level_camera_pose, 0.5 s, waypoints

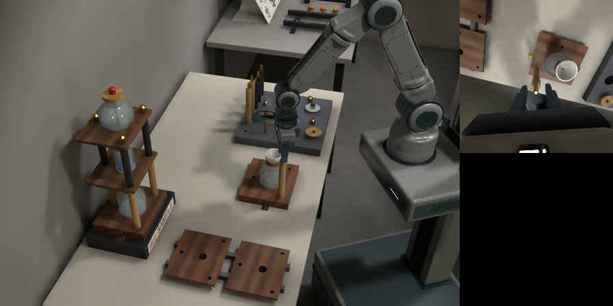R 146 1144 1358, -1 100 0, -8 0 100, 36. Base. Camera 1325, -1 64 77, 100 2 0
R537786590499600500492500600036 B500500500

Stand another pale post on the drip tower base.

R531773612500600500486500599036
